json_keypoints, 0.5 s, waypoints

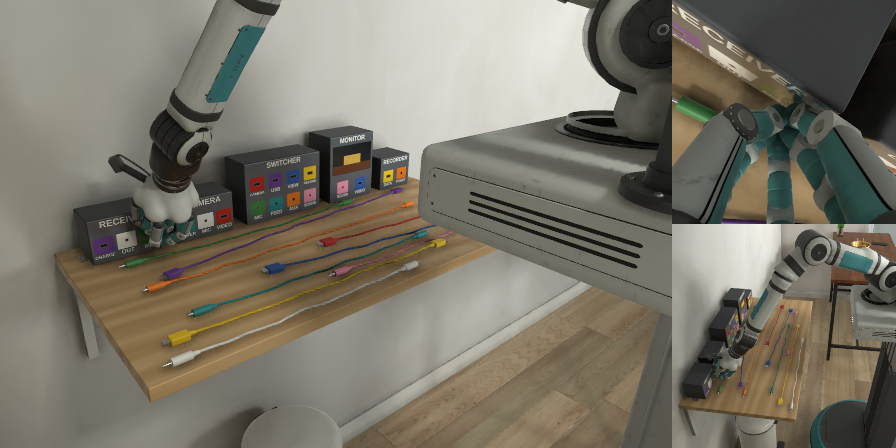R 711 289 963, 58 0 -82, -25 -95 -18, 2, tips 0 -8 147, 10 0 150, -1 5 149, -12 9 148, -12 -3 147. Base. Camera -161 588 1336, 71 -59 -38, -63 -77 1
{"arm": {"points": [641.7, 288.4, 1060.9, 713.7, 299.6, 964.8, 708.1, 278.3, 960.8], "thumb": [0.0, -7.8, 147.1], "index": [9.5, -0.2, 149.6], "middle": [-0.6, 5.0, 148.7], "ring": [-11.9, 8.8, 148.3], "little": [-12.2, -3.2, 147.0]}, "base": [0.0, 0.0, 0.000]}

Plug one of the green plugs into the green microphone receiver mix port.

{"arm": {"points": [644.0, 287.6, 1039.4, 715.1, 297.9, 942.7, 710.1, 278.9, 939.1], "thumb": [0.0, -2.6, 144.4], "index": [5.0, 1.6, 146.2], "middle": [-4.5, -2.1, 144.8], "ring": [-7.3, 0.7, 143.5], "little": [-5.6, -0.7, 143.9]}, "base": [0.4, -0.1, 0.000]}
